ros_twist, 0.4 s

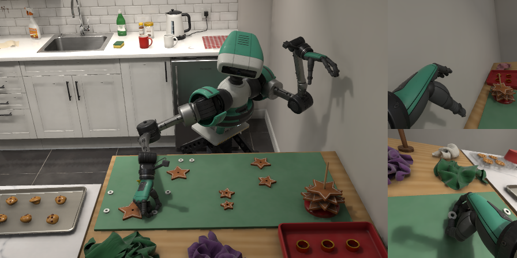R 335 -772 8, 41 10 -91, 25 -97 0, 10, tips 17 29 106, 18 64 107, 6 44 68, -10 40 60, -21 40 54. L 546 4 391, 51 -38 -77, -84 -6 -53, 96, tips 15 12 123, 21 -106 124, 4 -106 125, -12 -107 122, -28 -104 102. Base. Camera 1372 -1542 1093, -63 60 -49, 70 71 -3

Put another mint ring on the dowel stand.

right_twist: {linear: {x: 0.007, y: 0.006, z: 0.036}, angular: {x: 0.00, y: 0.00, z: 0.02}}
right_gripper: {position: 0.007}
right_thumb: {thumb_x: 0.000, thumb_y: 0.000, thumb_z: 0.000}
right_index: {index_x: 0.000, index_y: 0.000, index_z: 0.000}
right_middle: {middle_x: 0.000, middle_y: 0.000, middle_z: 0.000}
right_ring: {ring_x: 0.000, ring_y: 0.001, ring_z: 0.003}
right_little: {little_x: 0.000, little_y: 0.000, little_z: 0.000}
left_twist: {linear: {x: 0.000, y: 0.000, z: 0.000}, angular: {x: 0.00, y: 0.00, z: 0.00}}
left_gripper: {position: 0.096}
left_thumb: {thumb_x: 0.000, thumb_y: 0.000, thumb_z: 0.000}
left_index: {index_x: 0.000, index_y: 0.000, index_z: 0.000}
left_middle: {middle_x: 0.000, middle_y: 0.000, middle_z: 0.000}
left_ring: {ring_x: 0.000, ring_y: 0.000, ring_z: 0.000}
left_little: {little_x: 0.000, little_y: 0.000, little_z: 0.000}
cmd_vel: {linear: {x: 0.000, y: 0.000}, angular: {z: 0.000}}
